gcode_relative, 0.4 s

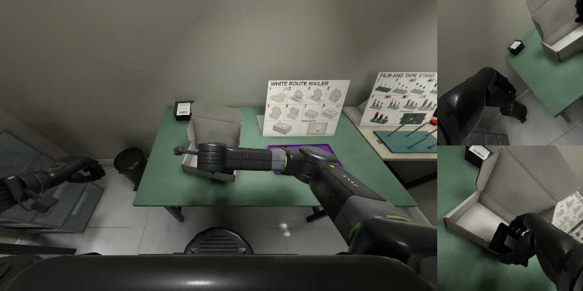R 383 13 133, 0 0 -100, 98 -22 0, 68, tips 15 4 125, 21 87 125, 4 87 125, -13 88 122, -27 85 109. L 288 399 202, 20 -4 -98, -96 20 -21, 0, tips 15 -44 124, 21 -54 126, 3 -50 126, -12 -51 122, -27 -53 109. Base. Head 0 52. Camera 68 3 643, 62 0 -79, 0 -100 0

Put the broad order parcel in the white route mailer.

T1 G91 G1 X56.6 Y19.7 Z-22.4 A0.0 B0.0 C0.0 S53.2
T2 G91 G1 X0.0 Y0.0 Z0.0 A0.0 B0.0 C0.0 S0.2
